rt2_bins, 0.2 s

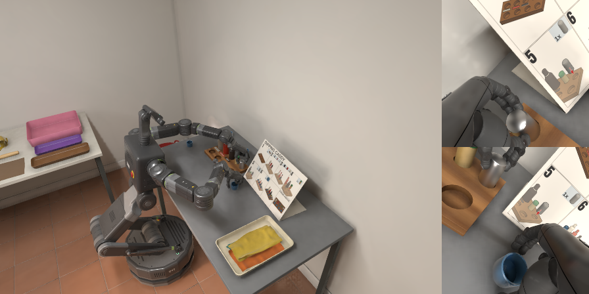R 490 -311 31, 0 0 -100, 100 -1 0, 66, tips 15 6 124, 24 87 125, 6 87 125, -10 40 66, -21 39 60. L 630 -187 73, -6 -15 -99, -90 43 -1, 31, tips 15 -22 124, 24 -68 126, 7 -68 126, -10 -43 56, -22 -42 51. Base. Camera -231 -1437 1281, 40 71 -58, 86 -50 -2

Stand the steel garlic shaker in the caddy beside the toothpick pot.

0 128 128 128 128 128 128 81 128 128 128 128 128 128 128 128 128 128 128 128 128 128 128 128 128 128 128 128 128 165 128 130 128 128 126 128 128 126 128 128 128 128 128 128 128 128 128 128
